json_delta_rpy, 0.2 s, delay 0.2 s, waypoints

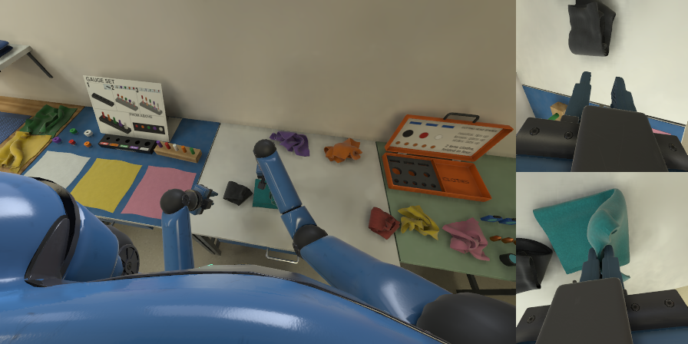R 507 21 902, 1 -18 -98, 7 -98 18, 8. L 379 247 934, 48 -16 -86, -82 27 -50, 30. Base. Head 10 58. Camera 98 12 1638, 52 9 -85, 17 -98 0

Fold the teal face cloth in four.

{"right": {"position": {"x": -6.9, "y": 39.4, "z": -20.0}, "rotation": {"roll": -3.0, "pitch": -0.2, "yaw": 0.3}, "grip": 0.05}, "left": {"position": {"x": 0.0, "y": 0.3, "z": 0.1}, "rotation": {"roll": -0.2, "pitch": -0.4, "yaw": 0.0}}, "base": {"forward": 0.2, "left": 0.1, "turn_left": 0.0}, "head": {"pan": 0.1, "tilt": 0.0}}
